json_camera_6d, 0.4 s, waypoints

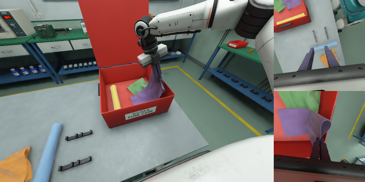R 124 -66 509, 37 67 64, 88 -47 -2, 3. L -353 23 177, 17 66 73, 17 71 -68, 40. Base. Head -18 45. Camera 1303, 0 -71 -71
{"right": {"position": [0.124, -0.066, 0.509], "rotation": [-0.283, -0.574, 0.768, 0.884, -0.467, -0.024], "gripper": 0.003}, "left": {"position": [-0.353, 0.023, 0.177], "rotation": [0.972, -0.237, -0.007, 0.168, 0.710, -0.684], "gripper": 0.040}, "base": [0.000, 0.000, 0.000], "head": [-0.314, 0.785]}

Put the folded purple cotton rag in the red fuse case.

{"right": {"position": [0.024, 0.030, 0.573], "rotation": [-0.321, -0.498, 0.805, 0.708, -0.691, -0.144], "gripper": 0.005}, "left": {"position": [-0.355, 0.023, 0.178], "rotation": [0.971, -0.238, -0.007, 0.168, 0.709, -0.684], "gripper": 0.040}, "base": [0.000, 0.000, 0.000], "head": [-0.313, 0.786]}
